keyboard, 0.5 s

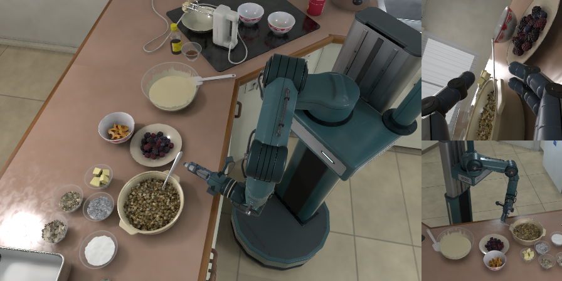R -66 851 473, -85 0 52, 23 90 38, 34, tips 0 -25 122, 10 24 123, -10 24 123. Camera 938, 0 83 56, 100 0 0

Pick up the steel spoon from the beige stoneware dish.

> a19 f1 w12 x15 thumb 0 7 0 index 0 -9 0 middle 0 -9 0
